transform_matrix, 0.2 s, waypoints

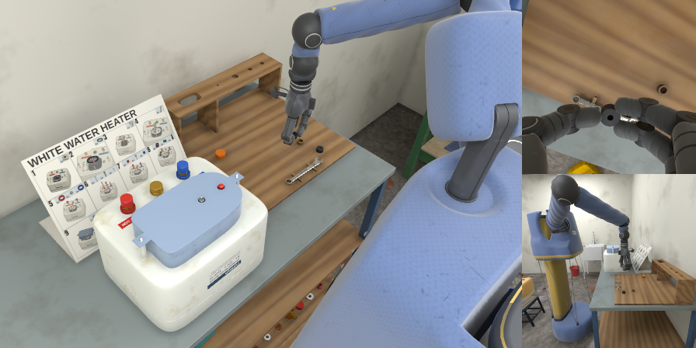R 668 -377 141, 1 0 -100, 41 -91 1, 14, tips 0 -20 158, 15 16 160, -15 17 160. Base. Camera -84 528 1113, 50 -52 -70, -67 -74 7
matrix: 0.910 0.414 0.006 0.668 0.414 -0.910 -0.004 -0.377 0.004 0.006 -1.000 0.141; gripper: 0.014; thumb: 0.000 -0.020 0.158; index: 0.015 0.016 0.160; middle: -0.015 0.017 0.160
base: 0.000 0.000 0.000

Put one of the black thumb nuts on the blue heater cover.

matrix: 0.885 0.466 0.001 0.658 0.466 -0.885 0.001 -0.332 0.002 0.000 -1.000 0.168; gripper: 0.000; thumb: 0.000 -0.017 0.157; index: 0.015 0.013 0.158; middle: -0.015 0.012 0.158
